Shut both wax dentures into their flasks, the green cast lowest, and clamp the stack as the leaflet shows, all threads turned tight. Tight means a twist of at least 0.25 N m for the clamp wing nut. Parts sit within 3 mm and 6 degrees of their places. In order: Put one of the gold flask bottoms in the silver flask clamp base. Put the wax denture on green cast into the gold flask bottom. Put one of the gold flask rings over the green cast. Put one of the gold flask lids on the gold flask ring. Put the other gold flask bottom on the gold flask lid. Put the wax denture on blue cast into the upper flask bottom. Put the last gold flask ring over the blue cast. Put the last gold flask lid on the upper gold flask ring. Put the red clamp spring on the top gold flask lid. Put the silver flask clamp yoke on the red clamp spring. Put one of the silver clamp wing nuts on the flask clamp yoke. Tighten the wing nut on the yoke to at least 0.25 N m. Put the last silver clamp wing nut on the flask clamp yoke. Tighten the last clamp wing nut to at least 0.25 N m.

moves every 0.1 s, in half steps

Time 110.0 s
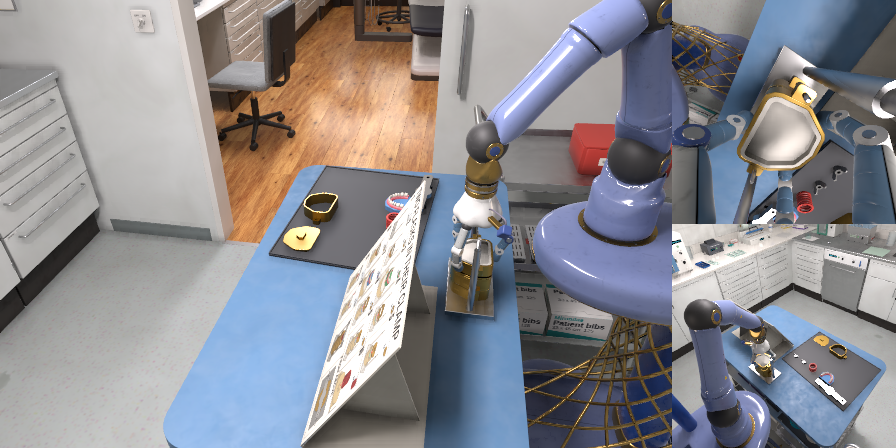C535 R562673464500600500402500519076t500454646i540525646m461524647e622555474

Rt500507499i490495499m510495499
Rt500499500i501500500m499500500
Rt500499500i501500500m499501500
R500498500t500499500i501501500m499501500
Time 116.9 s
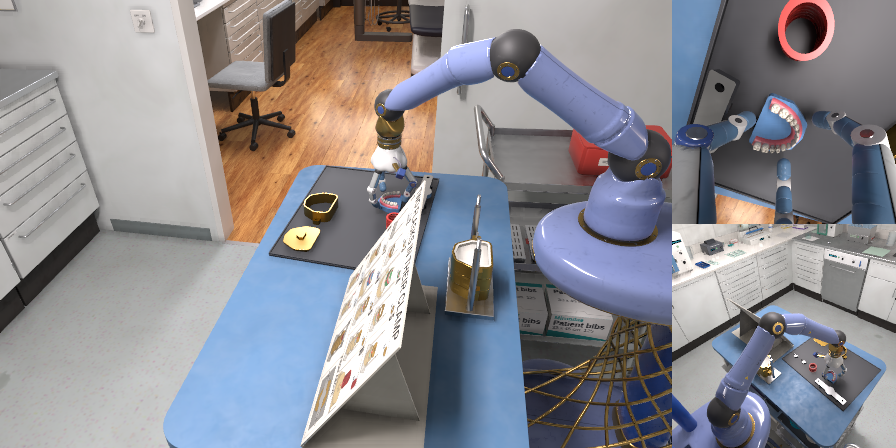C535 R527690547500600500404500527072t500456646i538522646m462522646e581584502

R503516502500486500500
R501514503500490500500
R499514502
R500514500
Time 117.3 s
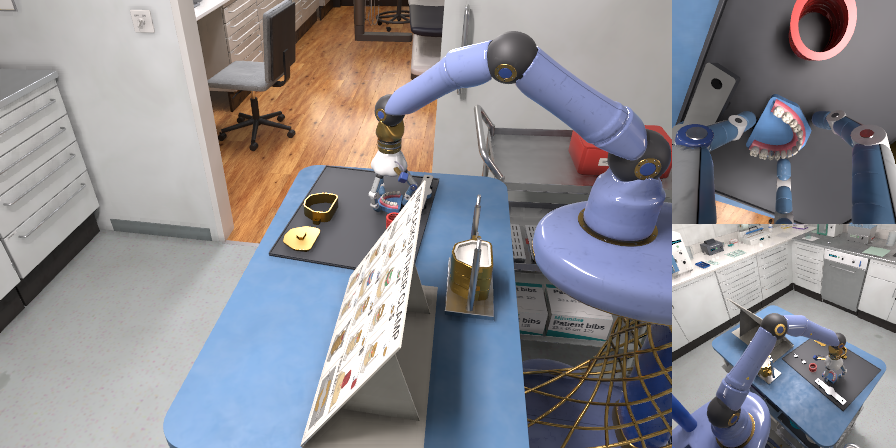C535 R527693548500600500402500521072t500456646i538522646m462522646e580585503

hold
hold
hold
R500500500i500499501m500500501
R500496500t500503500i498498501m502499501
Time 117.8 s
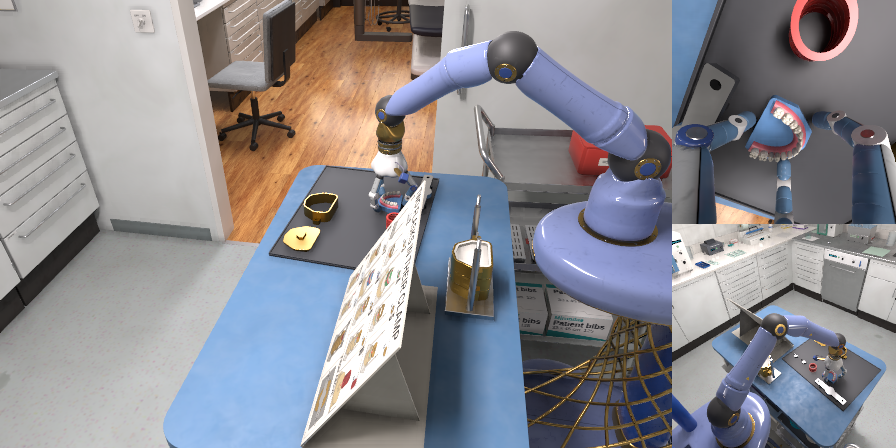C535 R527693548500600500402500521072t500456646i538522646m462522647e580585504

Rt500505500i496497500m504498500
Rm505498500
Rt500505500i496497500m505498500
R500498500t500499500i496498500m504497500
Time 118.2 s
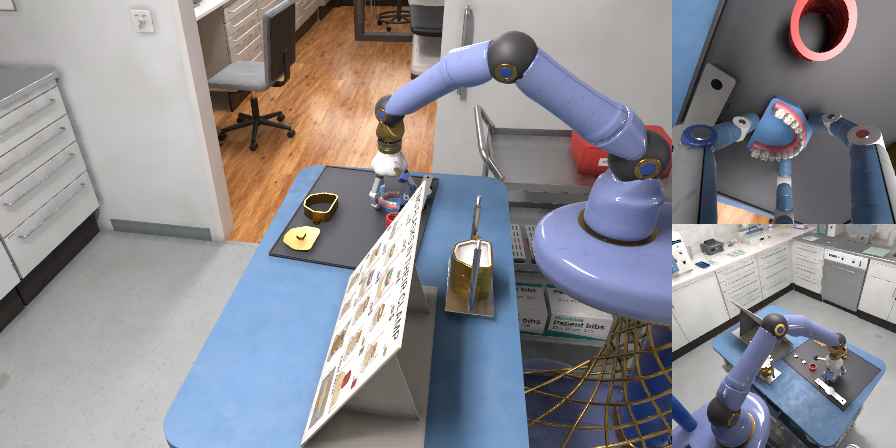C535 R527692548500600500402500521062t500460647i534520647m467520647e580585503

Ri496498500m504497500
Ri501500500m504497500
Rt500507499i493496498m507496498
Rt500514497i486492496m514492495
Rt500518496i479489493m520489492
Ri480489493
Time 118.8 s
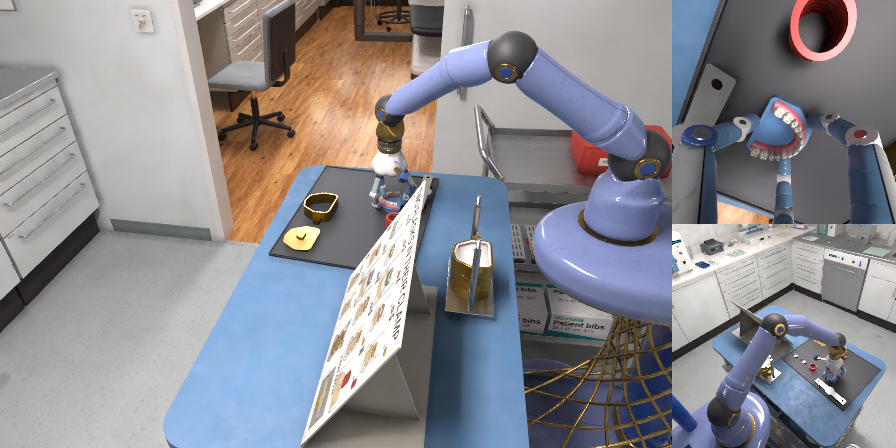C535 R527692548500600500402500521058t500461646i532519646m470517646e580585503

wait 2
R500492500
R502480501
R503464499
R501448498
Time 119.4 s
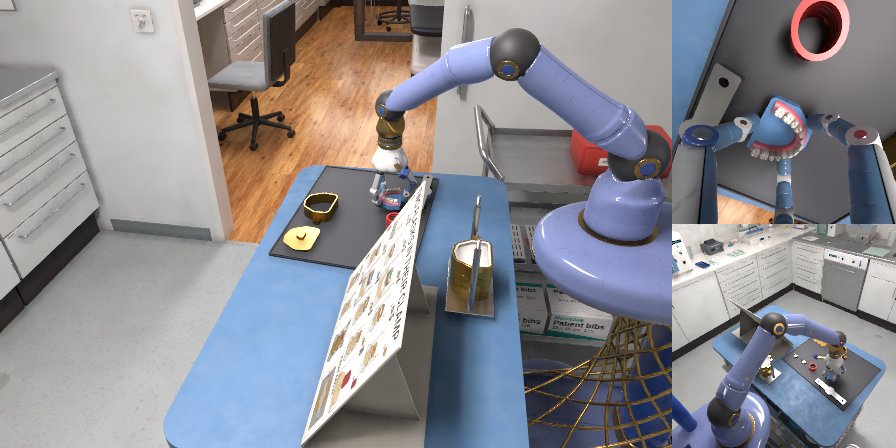C535 R527690548500600500402500521058t500462646i532519646m470517646e581583503

R501426494
R506410487
R518408467
R525414445e550446458
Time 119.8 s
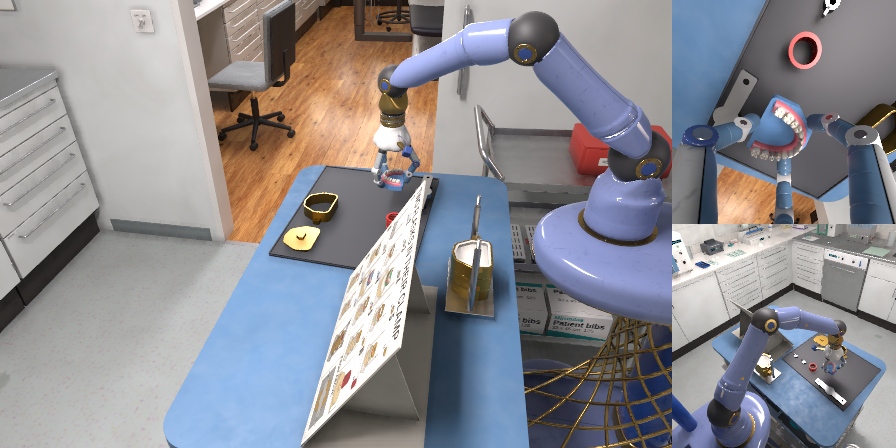C535 R529672544499600500402499521058t500462646i532519646m470517646e588574499

R531424427e556446452
R534432418e562448453
R536438414e566452458
R536440414
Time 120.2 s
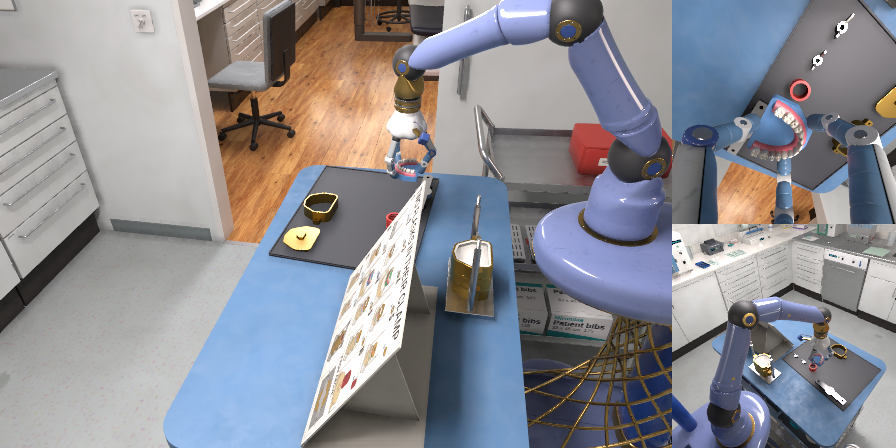C535 R535657528499600501402499521058t500462646i532519646m470517646e601563490

R536440414
R538440413498498499500
R537442410
R537448410
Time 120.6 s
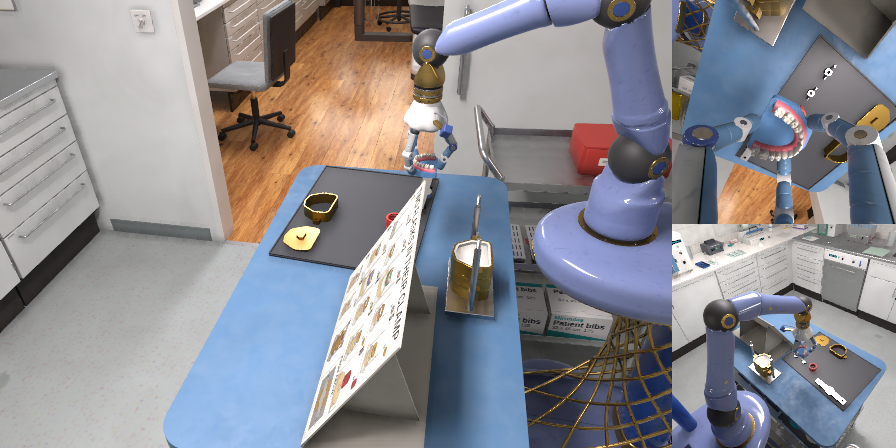C535 R543644510499600501402499520058t500462646i532519646m470518646e617555485

R539456407
R541464403
R541474399
R541482399
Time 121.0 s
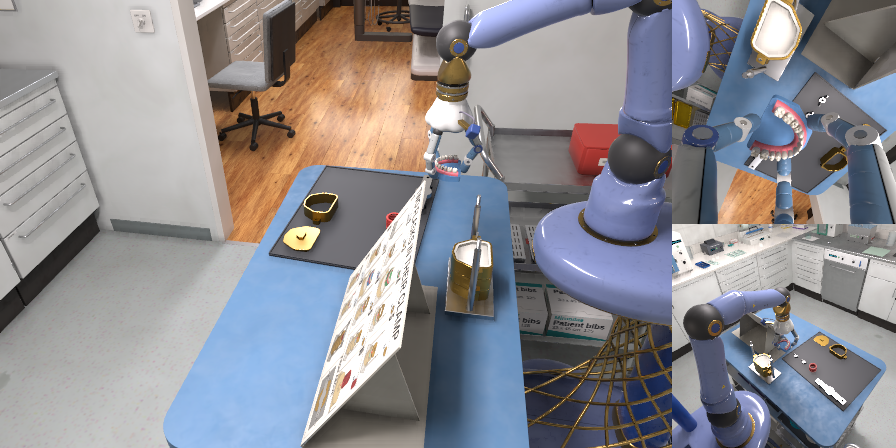C535 R551637490499600501402499520058t500462646i532519646m470518646e630551486

R543488397
R541496399
R537526410
R528558428
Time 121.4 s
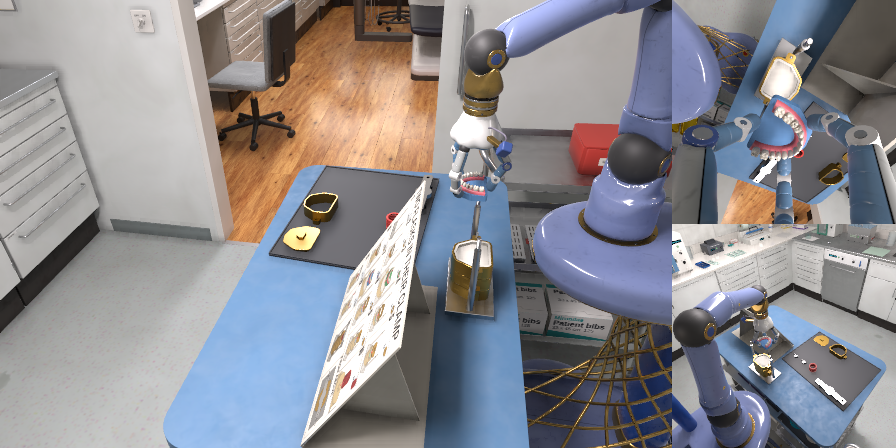C535 R560637470499600501402499520058t500462646i532519646m470518646e636550486

R515586457
R506598483
R501596498
R499582502
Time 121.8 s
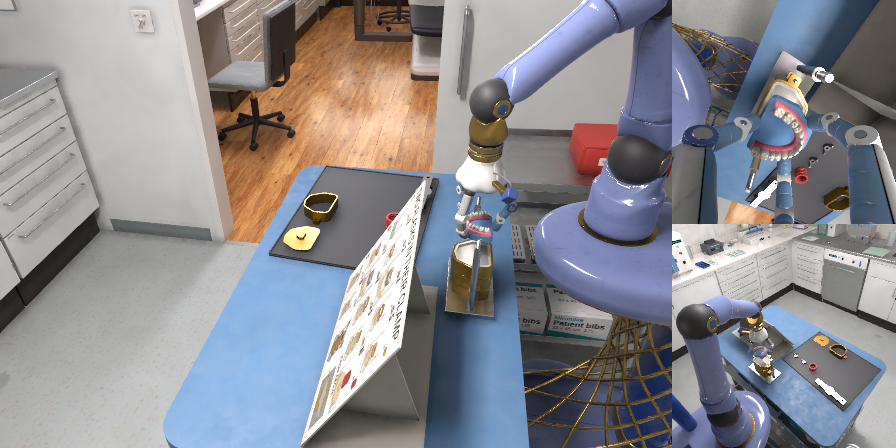C535 R562656464500600501402500520058t500462646i532519646m470518646e630552481

R499558502
R500536500
R502518501
hold
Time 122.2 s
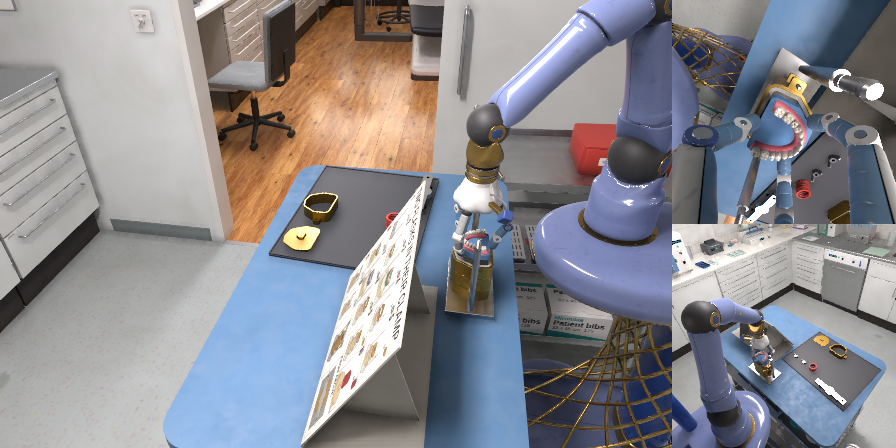C535 R562665464500600500402500520058t500462646i532519646m470518646e626553478

R500502500
hold
R500500500i480490493m519490493
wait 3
R500504500500498500500
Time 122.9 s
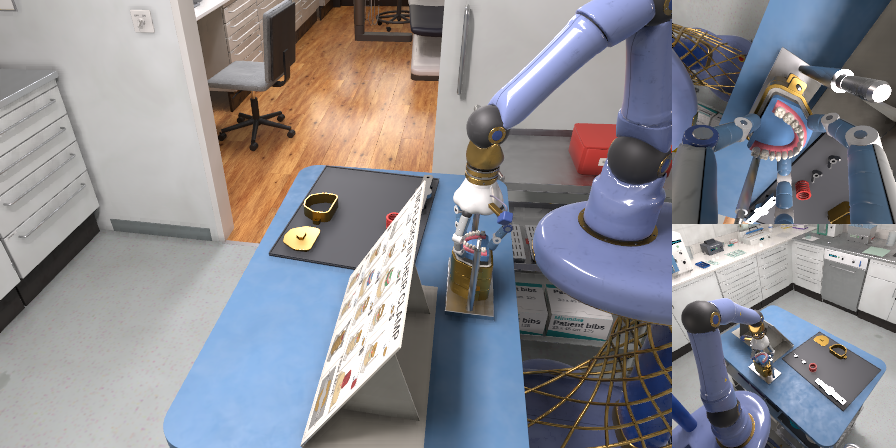C535 R562666464500600500402500520058t500462646i532519646m470518646e625553478

R501506503
R501508503
R500508500
R498508499
